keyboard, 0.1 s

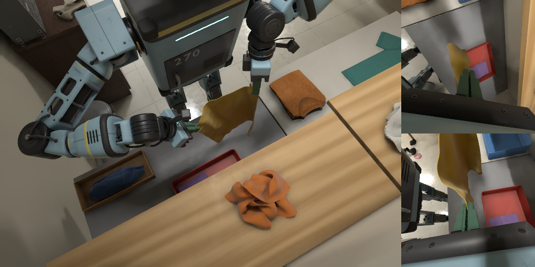R -61 738 317, 56 76 33, 52 -1 -86, 2. L 129 650 400, 1 95 -30, -9 -30 -95, 2. Base. Camera 1045, -5 93 37, 100 6 0

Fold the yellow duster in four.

R> r2 s2 k1 j2 L> d4 f6 w2 i2 q3 j1
